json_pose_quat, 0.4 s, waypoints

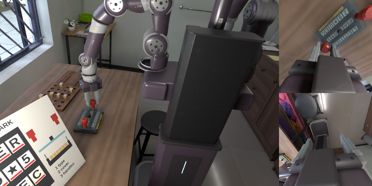R 306 -167 279, 0 0 -100, 0 -100 0, 94. L 25 459 79, -10 -9 -99, -62 78 0, 37. Base. Camera -739 223 661, 84 1 -54, 8 -99 10
{"right": {"position": [0.306, -0.167, 0.279], "rotation": [0.000, 1.000, 0.000, 0.000], "gripper": 0.094}, "left": {"position": [0.025, 0.459, 0.079], "rotation": [0.062, 0.328, -0.942, 0.024], "gripper": 0.037}, "base": [0.000, 0.000, 0.000]}

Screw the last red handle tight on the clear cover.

{"left": {"rotation": [0.031, 0.436, -0.899, 0.017]}}
